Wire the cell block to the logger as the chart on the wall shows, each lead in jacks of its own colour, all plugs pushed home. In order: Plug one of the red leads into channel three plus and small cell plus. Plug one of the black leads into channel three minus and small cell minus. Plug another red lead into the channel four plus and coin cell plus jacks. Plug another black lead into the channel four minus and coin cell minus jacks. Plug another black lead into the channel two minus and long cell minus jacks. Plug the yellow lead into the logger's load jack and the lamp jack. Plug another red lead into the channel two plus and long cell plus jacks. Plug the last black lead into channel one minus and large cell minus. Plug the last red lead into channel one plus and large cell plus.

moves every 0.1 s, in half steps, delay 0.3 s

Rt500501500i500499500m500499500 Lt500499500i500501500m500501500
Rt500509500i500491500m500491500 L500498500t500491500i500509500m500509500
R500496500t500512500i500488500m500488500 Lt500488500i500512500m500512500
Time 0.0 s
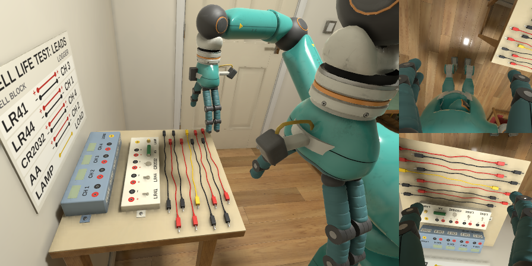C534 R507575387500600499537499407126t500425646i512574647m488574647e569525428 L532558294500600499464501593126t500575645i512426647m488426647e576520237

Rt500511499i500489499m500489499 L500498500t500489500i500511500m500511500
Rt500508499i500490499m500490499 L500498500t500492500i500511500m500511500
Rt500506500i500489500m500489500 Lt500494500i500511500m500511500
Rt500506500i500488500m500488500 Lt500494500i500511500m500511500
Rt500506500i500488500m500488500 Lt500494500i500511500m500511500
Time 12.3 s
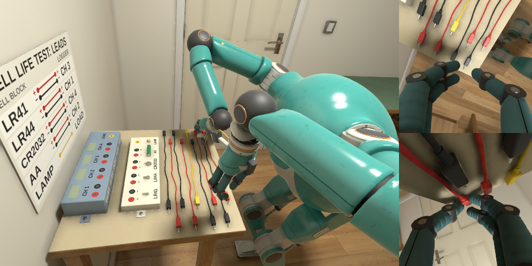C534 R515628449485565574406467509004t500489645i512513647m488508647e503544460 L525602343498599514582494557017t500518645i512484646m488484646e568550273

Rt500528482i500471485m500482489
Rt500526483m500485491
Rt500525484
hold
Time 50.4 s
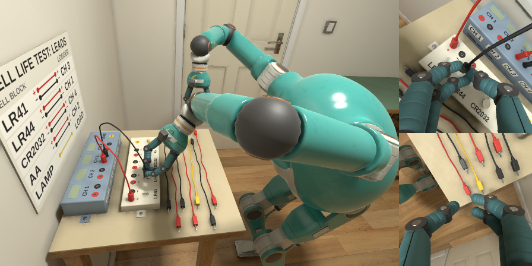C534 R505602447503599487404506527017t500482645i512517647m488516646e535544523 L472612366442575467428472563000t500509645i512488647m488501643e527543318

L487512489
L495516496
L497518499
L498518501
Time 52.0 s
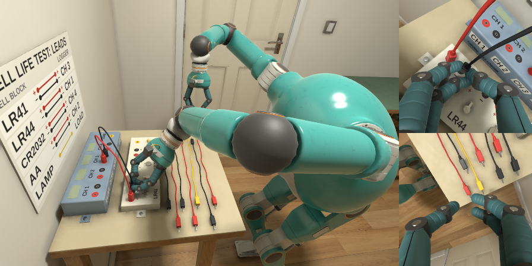C534 R505602447503599487404506527017t500482645i512517647m488516646e535543522 L464620360442575468428472564000t500508644i512489646m488504642e526547315

L501530497
L501532497t500472482i500527487
hold
L501530497
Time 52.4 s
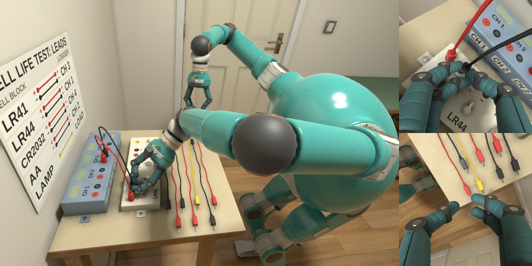C534 R506602447502599487404506527017t500482645i512517647m488516646e535543523 L463621360441574468429471564000t500508644i512489646m488505642e526548315

hold
hold
hold
L502516499t500483490i500517493m500508495
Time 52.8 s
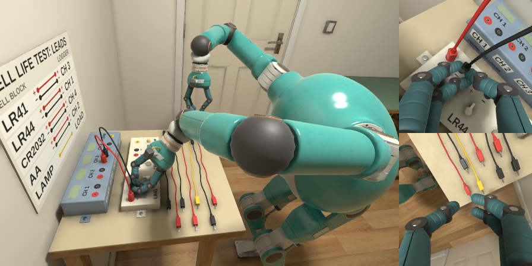C534 R506602447503599487404506527017t500482645i512517647m488516646e535543522 L463622360441574467429471564000t500507644i512488646m488505642e525549316

L502508499t500497498i500503499m500501499
L502504499t500501500i500499500m500499500
L502500499t500502500i500498500m500498500
L502498499t500502500i500497500m500497500
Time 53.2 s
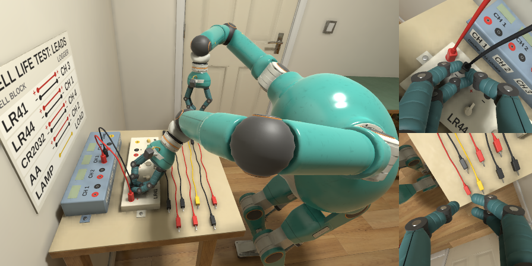C534 R506602447503599487404506527017t500482645i512517647m488516646e535543522 L463622360442574467428472564000t500508644i512488647m488504642e525549316

L502496499t500504500i500496500m500491501
L505486501t500504501m500486503
L511474507t500504501i500499500m500486504
L522460513i500501500m500490503
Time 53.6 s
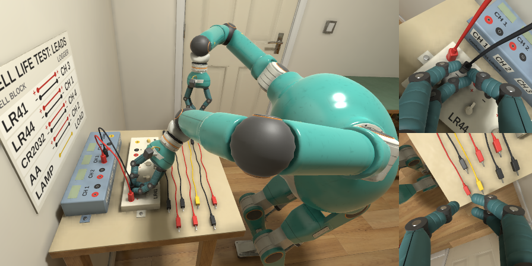C534 R505602447503599487404506527017t500482645i512517647m488516646e535543523 L464622360442575468428472564001t500511644i512485647m488502642e526549315

L531450517499500498500t500503501i500500499m500493502e512462504
L539448514497506490500m500495501
L545456513491516482500i500499500
L546474507486524473500t500501500
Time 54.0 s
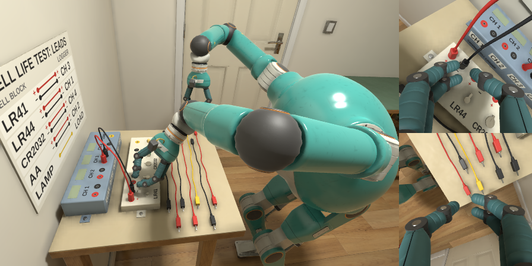C534 R505602447503599487404506527017t500482645i512517647m488516646e535543523 L467615361442575468428472564013t500516645i512484647m488487646e527546315

L546488503483530468500t500501500
L546496498484530465500
L546494498484530465500
L544494499484532465500
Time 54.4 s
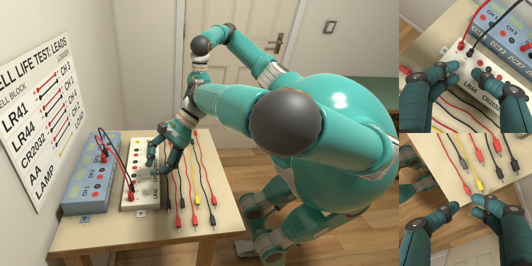C534 R505602447503599487404506527017t500482645i512517647m488516646e535543523 L476607363449580469433485573017t500517646i512483647m488484646e530538314

L545496501481532465500
L544496499481532465500
L542496500483532464500
L538498501484530465500e498492515
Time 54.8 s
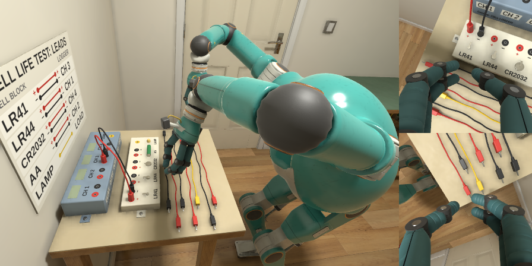C534 R505602447503599487404506527017t500482645i512517647m488516646e535543523 L487606363463588469452511587018t500518646i512483647m488483646e532535313

L535504500484530465500
L531508500482530466500
L529510501482532466500
L528508500483532464500
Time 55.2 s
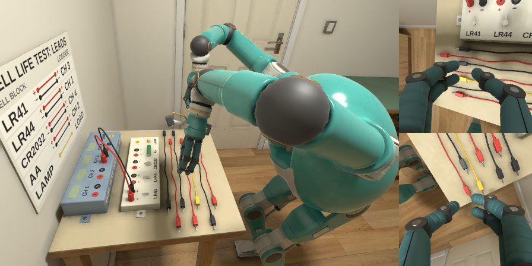C534 R505602447503599487404506527017t500482645i512517647m488516646e535543522 L497605363481591463484534593018t500518646i512483647m488483646e532534315

L526508501484530465500
L527510502482530466500
L529512501482532466500e489498537
L529512501484532465500e494488541
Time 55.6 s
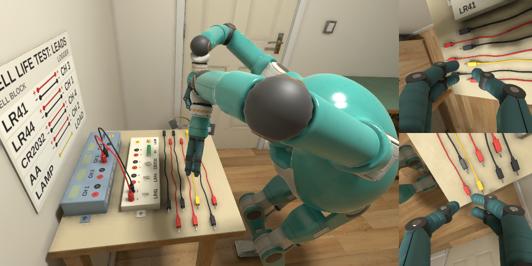C534 R505602447503599487404506527017t500482645i512517647m488516646e535543522 L503607363494589455513545588018t500518646i512483647m488483646e529536320

L528508504484530465500e495486547
L528510504482532466500e495490550
L527510502482532466500e492500545
L529510501484532465500e495498550
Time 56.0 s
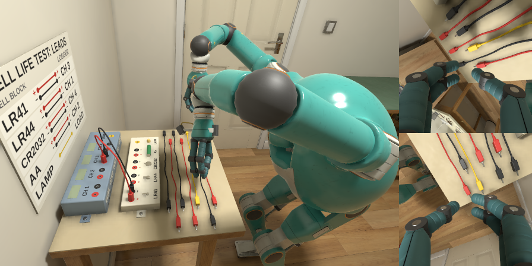C534 R505602447503599487404506527017t500482645i512517647m488516646e535543522 L511609363506582443549548573018t500518646i512483647m488483646e527536328

L527514502485530467500e495500547
L523522503486524473500e490514538
L517530501490516480500e492516533
L509528499e498506527
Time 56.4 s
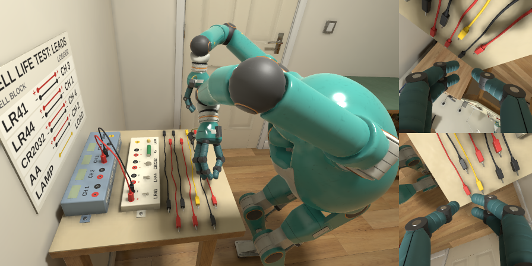C534 R505602447503599487404506527017t500482645i512517647m488516646e535543522 L517611363510571430576539551018t500518646i512483647m488483646e525534338

L503516501499502498500e502496515
L498506501e501496506
hold
L500502500
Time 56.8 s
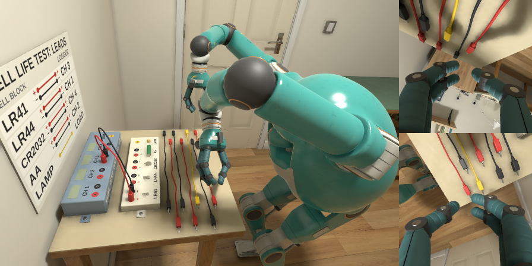C534 R505602447503599487404506527017t500482645i512517647m488516646e535543522 L520616363511565425585532541018t500518646i512483647m488483646e524536346

hold
L500502500
L501514490
L502530480
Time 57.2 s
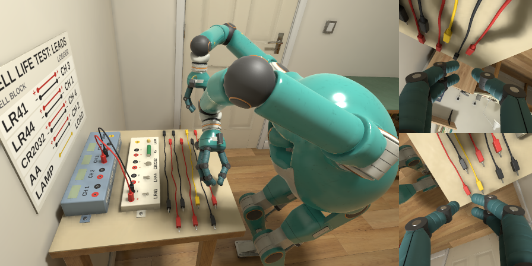C534 R505602447503599487404506527017t500482645i512517647m488516646e535543523 L520617363511565425585532541018t500518646i512483647m488483646e524536347

L505540476
L503542477
L502534487500502500500
L501522497
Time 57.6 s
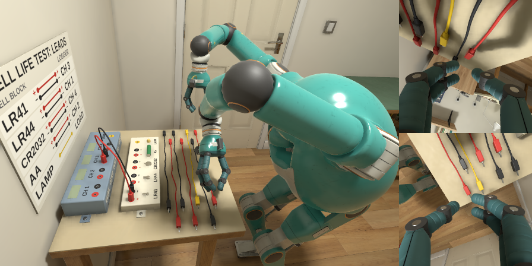C534 R505602447503599487404506527017t500482645i512517647m488516646e535543523 L520621361511566425585532541018t500518646i512483647m488483646e523538345

L500514500
L500508500
hold
L497506499t500502501
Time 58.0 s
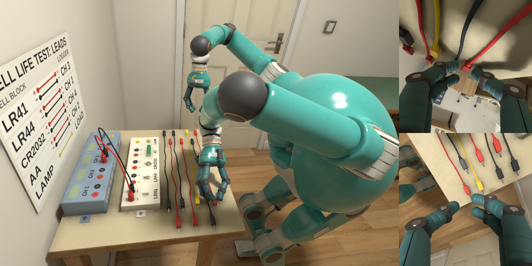C534 R505602447503599487404506527017t500482645i512517647m488516646e535543522 L521628358510565425586532540017t500517645i512483647m488483646e522542344

Lt500503501
hold
Lt500498501i500504500m500504500
Lt500497501i500505500m500505500
Lt500497501i500505500m500505500
Lt500497501i500505500m500505500
Lt500497501i500506500m500505500
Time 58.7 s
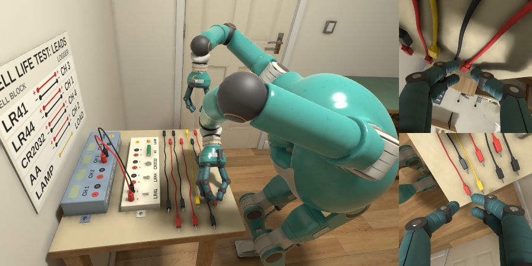C534 R505602447503599487404506527017t500482645i512517647m488516646e535543522 L521628358511565425586532540015t500516645i512483647m488484647e521543345

Lt500502500i500501499m500505500
Lt500502500m500505500
Lm500505500
Lm500505500
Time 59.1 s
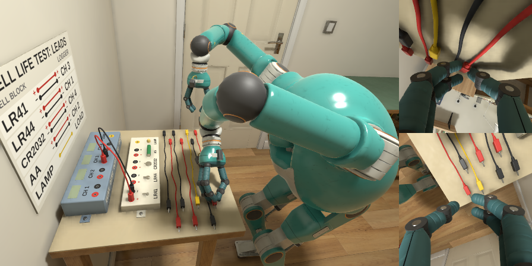C534 R505602447503599487404506527017t500482645i512517647m488516646e535543523 L521628359511565425586532540006t500511645i512487647m488489647e521543345

Lm500505500
Lt500495499i500505499m500504498
Lt500483492i500515494m500513493
Lt500473484i500524489m500520487
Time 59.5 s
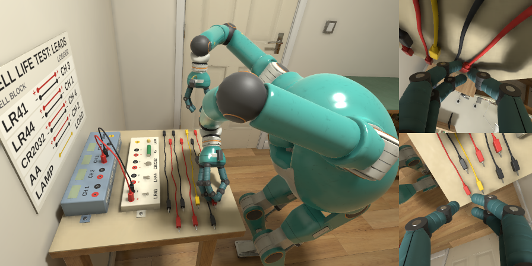C534 R505602447503599487404506527017t500482645i512517647m488516646e535543522 L521629358510565425586532540003t500511645i512487647m488496647e521543345

Lt500472482i500527487m500521487
hold
Lm500517489
hold
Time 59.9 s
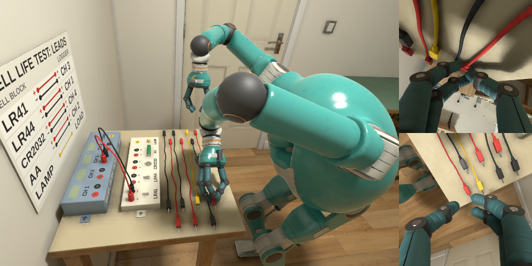C534 R505602447503599487404506527017t500482645i512517647m488516646e535543522 L521629358510565425586532540000t500507643i512487647m488502644e521543345

hold
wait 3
L498490501
L499478503503500501500
R501506497511500503500 L499470503511498503500t500477486i500525488m500515491e514466480
